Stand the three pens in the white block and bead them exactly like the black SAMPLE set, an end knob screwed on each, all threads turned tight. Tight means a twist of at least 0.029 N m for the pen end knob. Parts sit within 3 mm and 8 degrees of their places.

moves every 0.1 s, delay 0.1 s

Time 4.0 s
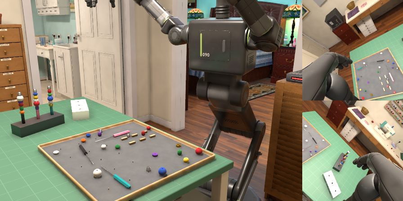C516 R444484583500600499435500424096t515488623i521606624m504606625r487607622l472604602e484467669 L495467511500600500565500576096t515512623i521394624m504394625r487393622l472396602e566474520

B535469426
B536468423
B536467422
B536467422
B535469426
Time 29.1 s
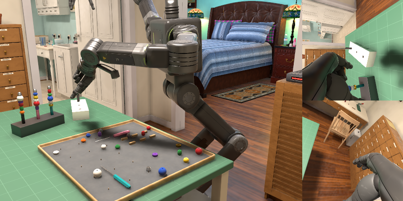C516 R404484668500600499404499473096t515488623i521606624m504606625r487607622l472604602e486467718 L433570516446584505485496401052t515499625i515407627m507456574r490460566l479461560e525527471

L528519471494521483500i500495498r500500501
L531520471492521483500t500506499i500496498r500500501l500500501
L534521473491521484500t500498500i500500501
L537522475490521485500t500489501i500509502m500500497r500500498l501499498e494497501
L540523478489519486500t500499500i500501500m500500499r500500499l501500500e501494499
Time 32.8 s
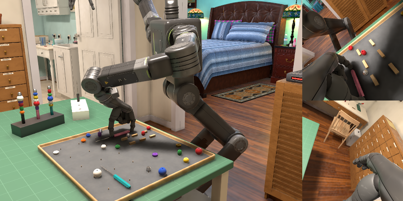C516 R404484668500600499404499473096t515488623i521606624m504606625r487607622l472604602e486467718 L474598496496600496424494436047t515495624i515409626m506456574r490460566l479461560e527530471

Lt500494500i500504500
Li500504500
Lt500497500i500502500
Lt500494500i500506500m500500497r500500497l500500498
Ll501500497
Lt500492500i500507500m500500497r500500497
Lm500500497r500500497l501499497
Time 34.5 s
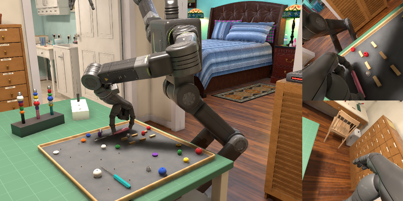C516 R404484668500600499404500473096t515488623i521606624m504606625r487607622l472604602e486467718 L475594498495600496424494436037t515488624i515416625m507455565r490459558l479459553e527528471

L503496518
L503501523
L503506520
L502510512
L501510504
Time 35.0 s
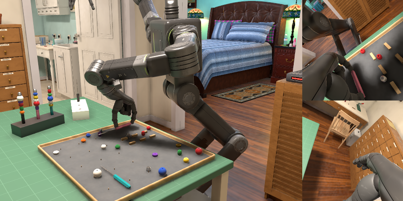C516 R404484668500600499404499473096t515488623i521606624m504606625r487607622l472604602e486467718 L476595507496600496424494436037t515488624i515416625m507455565r490459558l479459553e526530471

L500508501
L500504500t499493499
hold
L500500500
hold
hold
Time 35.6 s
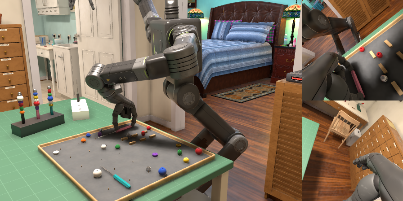C516 R404484668500600499404499473096t515488623i521606624m504606625r487607622l472604602e486467718 L476597507495600496424494436037t514488624i515416625m507455565r490459558l479459553e526530471

Lt500497500i500503500
Lt500500501i500501500
Lt500501500i500499500
Lt500502500i500498500
Lt500502500i500497500
Lt500504500i500497500
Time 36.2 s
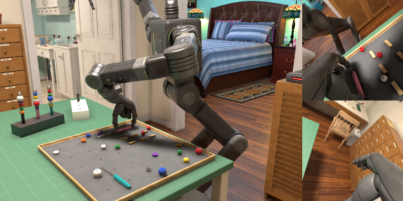C516 R404484668500600499404499473096t515488623i521606624m504606625r487607622l472604602e486467718 L476597507495600496424494436040t514489624i515414625m507455565r490459558l479459553e526530471

Lt500512500i500492500m500501503r500500502l500500502
Lt501515499i500492500m500501505r500501505l500500503
Lt501514499i500495500m500501507
Lt501508499r500501505
Lt500499500m500500503r500500502l500500502
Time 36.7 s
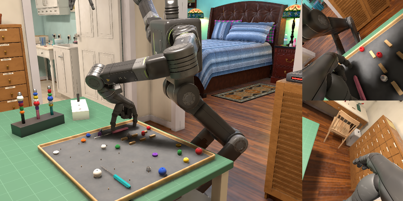C516 R404484668500600499404499473096t515488623i521606624m504606625r487607622l472604602e486467718 L476597507495600496424494436060t515506624i515405625m507457572r490460564l478459556e525531471

L500499500t500496501m500500502r500500502
hold
Lr500500501
L500498500t500499500l500501501
L500497500t500499500
L500494500
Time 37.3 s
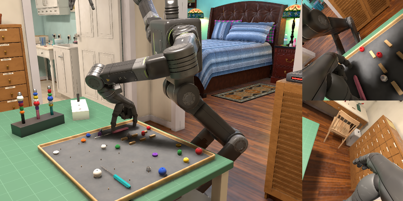C516 R404484668500600499404499473096t515488623i521606624m504606625r487607622l472604602e486467718 L476597507496600496424494436055t515502625i515405625m507457574r490460566l478460558e526530471

L500490500l501500501e501493499
L500487500
L501486500l501500501
L501489500l500501501
hold
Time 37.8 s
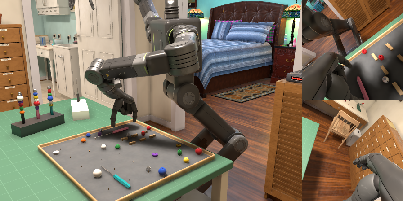C516 R404484668500600499404499473096t515488623i521606624m504606625r487607622l472604602e486467718 L476592507495600496424494436055t515501625i515405625m507457574r490460566l479460559e526528471

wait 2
Li500499500l501500500
Lt500503500i500496500
Lt500506499i500493499
Lt500509499i500491499
Lt500508499
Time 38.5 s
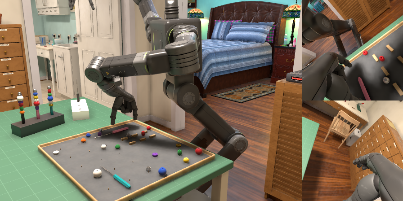C516 R404484668500600499404499473096t515488623i521606624m504606625r487607622l472604602e486467718 L476591507496600496424494436062t515505624i515400625m506457574r490460566l479461560e526528471

Li500496499
hold
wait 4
L498498499500496500500t500494502i500506502
L497498498499491499500t500489501i500513502
L496499497499486498500t500485500i500516498
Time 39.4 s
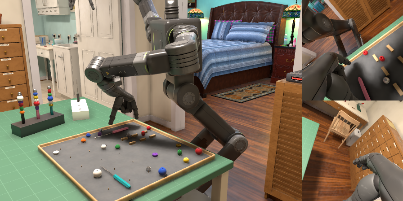C516 R404484668500600499404499473096t515488623i521606624m504606625r487607622l472604602e486467718 L475591507496600496426494433067t515509624i515398625m507457574r490460566l479461560e527528471

L494501497499482497500i500512495
L493502496498477497500t500492494i500510488
L493502496498474496500t500490488i501511485
L494502496499472496500t501489484i501511488
L494503497499473496500t501491488i501510494
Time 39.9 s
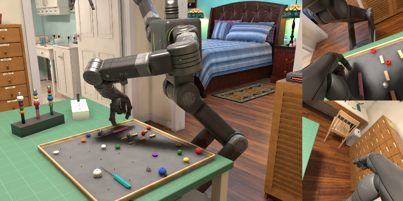C516 R404484668500600499404499473096t515488623i521606624m504606625r487607622l472604602e486467718 L472592505505600493457496410035t515489616i516422611m507457574r490460566l479461560e529528470

L494503496499473496500t501489493i501509498
L495503496500473496500t501490498i501505500
L495503496501473496500t500496499i500505500
L495504496501473496500
L495504496502473496500t500501500i500502500e511495499
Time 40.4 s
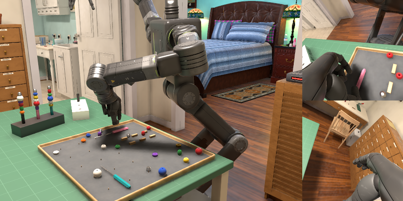C516 R404484668500600499404499473096t515488623i521606624m504606625r487607622l472604602e486467718 L470594503515599498506498400017t517476606i517432608m507457574r490460566l479461560e534528470

L495504496502473496500t501498500
L494504495502472496500t501496500
L495505495503474497500t500499500i500501500
L495504495502477498500t500498499i501503499m500500499r500500499l500500498
L496504497502483498500t500499500i500499500m499500500r501500500l500500499
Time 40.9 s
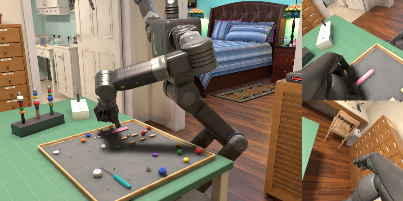C516 R404484668500600499404499473096t515488623i521606624m504606625r487607622l472604602e486467718 L467596501520597512552500415014t517475606i517434608m507457574r490460566l479461560e541527470

L498502499501489499500t500498500i500499500r500500501l500500501
L499501499501494500500m500500501r500500501l500500501
L500500499500498500500
L500500500
hold
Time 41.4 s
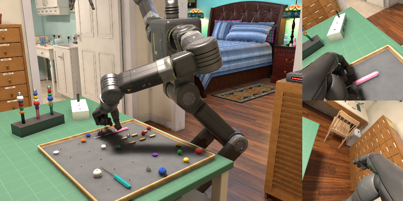C516 R405484668500600499404499473096t515488623i521606624m504606625r487607622l472604602e486467718 L467597500519597516564500423012t517472606i518433608m506457574r490460566l479461560e543526470

hold
L499505500
L499511500
L500513500
L500512500
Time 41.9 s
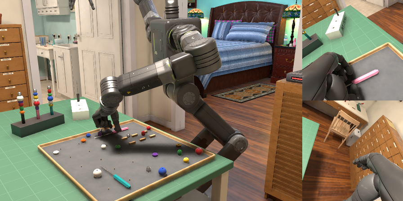C516 R405484668500600499404499473096t515488623i521606624m504606625r487607622l472604602e486467718 L466601500519597516564500423012t517472606i518433608m506457574r490460566l478461560e542527470

L500508500
L500505501
hold
L500501500
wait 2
Lt500498500i500503500
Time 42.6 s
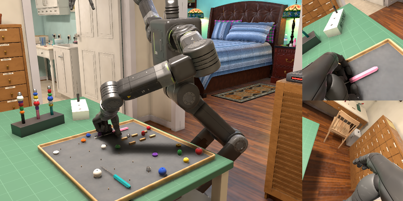C516 R405484668500600499404499473096t515488623i521606624m504606625r487607622l472604602e486467718 L466604500519597516564500423012t517472606i518433607m506457574r490460566l478461560e541528470

Lt500495500i500505500
hold
Li501505500
Li501505500
hold
Lt500498500i500505500
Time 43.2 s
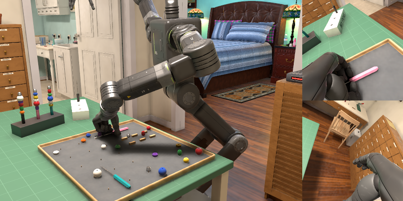C516 R405484668500600499404499473096t515488623i521606624m504606625r487607622l472604602e486467718 L466604500519597516564500423004t518467606i519441608m506457574r490460566l478461560e541528470

Lt500497501i500504501
Lt500497501i500504501
Lt500500499i500501499r500500499
Lt500497498i500503497m500500498r500500498l500500498
Li501503497m500500497r500500497l501500497
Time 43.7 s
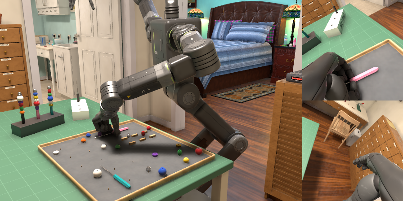C516 R405484668500600499404499473096t515488623i521606624m504606625r487607622l472604602e486467718 L466604500519597516564500423001t518466606i519444608m506457574r490460566l478461560e541528470

Lt501496499i501504499m500500497r500500497
Lm500500497l500499498
Lt500497499r500499498
Lm500500498
L501497500
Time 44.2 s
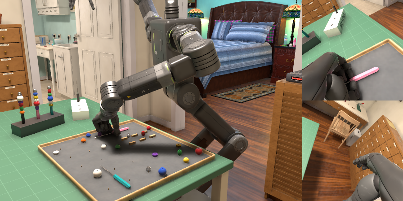C516 R405484668500600499404499473096t515488623i521606624m504606625r487607622l472604602e486467718 L466604500519597516564500423000t518466606i519444608m506457570r490459562l478460556e541528470

L501491501
L498482502500501501500
L495474504500502503500t500495498i500505497m500500499r500500499l501500499
L487467511499506509500t501494498m500499498r500499498l501499498
L478464519498510515500t501495498i501504498m500500497r500500497
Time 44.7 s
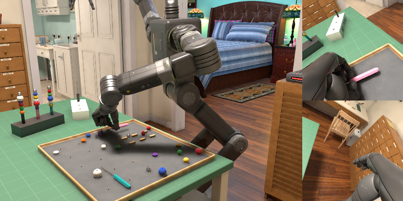C516 R405484668500600499404499473096t515488623i521606624m504606625r487607622l472604602e486467718 L465596501516597515562502422000t518465606i519445608m506457569r490459561l479460555e542526470

L473464525498513519500m500500497l500500498
L472466528498514520500i501505497m500500497r500499497l500500498
L471468530497514522500t500494498i501506497
L471471531497514523500t500493497i501507496m500499498l500499498e485497500
L472474532497513523500i501508496r499499498
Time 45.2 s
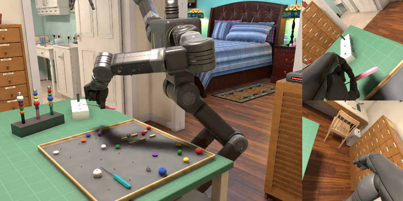C516 R404484668500600499404500473096t515488623i521606624m504606625r487607622l472604602e486467718 L449578514484598509538515409000t518465606i519445608m507456564r490458557l479459552e537525470

L473476533498512523500t501492496i502509495
L474480534498512523500t501491495i502510494
L475484535497512524500m500500499
L477487535497511525500
L478490536497510525500
